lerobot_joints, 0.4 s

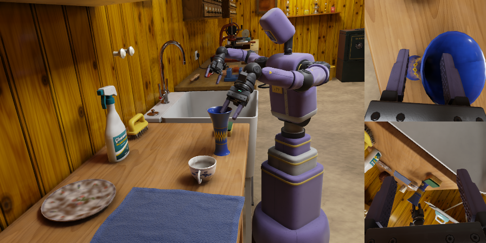R joints 90 122 -63 126 119 -61 -76, 282 -326 456, 64 28 -72, -77 25 -59, 68. L joints 99 27 -66 48 50 -66 53, 622 235 461, 74 15 -65, 42 -86 28, 35. Torso joints 270. Camera 1198 953 761, -46 -83 -33, -86 51 -9
{"right_j1.pos": 89.5, "right_j2.pos": 122.1, "right_j3.pos": -62.7, "right_j4.pos": 126.5, "right_j5.pos": 119.1, "right_j6.pos": -60.9, "right_j7.pos": -76.0, "right_grip.pos": 100, "left_j1.pos": 99.2, "left_j2.pos": 27.4, "left_j3.pos": -66.1, "left_j4.pos": 48.0, "left_j5.pos": 49.5, "left_j6.pos": -65.6, "left_j7.pos": 52.9, "left_grip.pos": 52, "t1.pos": 270.0}

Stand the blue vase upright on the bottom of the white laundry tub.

{"right_j1.pos": 90.2, "right_j2.pos": 122.1, "right_j3.pos": -63.6, "right_j4.pos": 126.1, "right_j5.pos": 119.7, "right_j6.pos": -60.5, "right_j7.pos": -78.3, "right_grip.pos": 100, "left_j1.pos": 98.7, "left_j2.pos": 27.4, "left_j3.pos": -66.1, "left_j4.pos": 47.9, "left_j5.pos": 49.3, "left_j6.pos": -64.9, "left_j7.pos": 53.0, "left_grip.pos": 52, "t1.pos": 270.0}
